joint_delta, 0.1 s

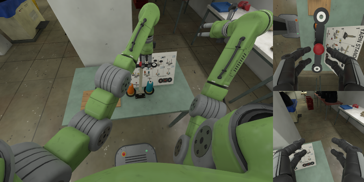R joints 34 1 90 48 49 -99 105, 623 -470 530, 83 -18 -53, -21 -98 0, 71, tips 19 -43 146, 18 44 146, -18 44 147, -18 -44 147. L joints -32 53 48 12 59 -146 -89, 581 -120 385, 0 0 -100, 100 0 0, 42, tips 18 29 146, 18 -29 147, -18 -28 147, -18 28 147. Torso joints 766. Base. Camera 103 -11 838, 53 -6 -85, -12 -99 0

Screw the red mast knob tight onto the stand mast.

R500501500499501499500501t500500500i500500500m500500500r500500500 L506522471502489514767501t500500500i500500500m500500500r500500500 T499 B500500500
